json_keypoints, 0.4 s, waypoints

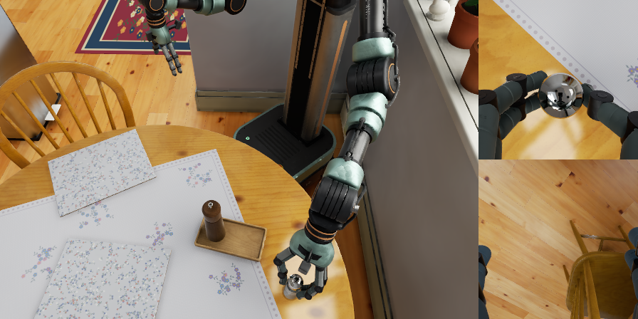R 433 -236 65, 0 0 -100, 0 100 0, 126, tips 0 -75 146, 12 74 147, -12 74 147. L 618 639 90, 46 19 -87, 38 -93 0, 28, tips 0 26 145, 12 -18 146, -12 -20 147. Camera 825 732 853, -34 -47 -82, -79 61 -2
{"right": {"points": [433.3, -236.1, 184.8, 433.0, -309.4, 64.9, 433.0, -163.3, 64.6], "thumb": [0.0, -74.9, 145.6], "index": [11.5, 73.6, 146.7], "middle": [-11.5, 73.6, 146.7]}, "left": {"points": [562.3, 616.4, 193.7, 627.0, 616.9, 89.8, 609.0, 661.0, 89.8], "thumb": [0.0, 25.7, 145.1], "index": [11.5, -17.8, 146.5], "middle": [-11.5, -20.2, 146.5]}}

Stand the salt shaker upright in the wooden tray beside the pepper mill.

{"right": {"points": [433.0, -236.7, 184.5, 432.9, -309.9, 64.6, 432.9, -163.8, 64.4]}, "left": {"points": [557.6, 542.8, 223.4, 619.2, 534.8, 119.4, 614.7, 567.7, 119.5], "thumb": [0.0, 3.7, 137.0], "index": [11.5, -2.7, 140.4], "middle": [-11.5, -1.2, 139.5]}}
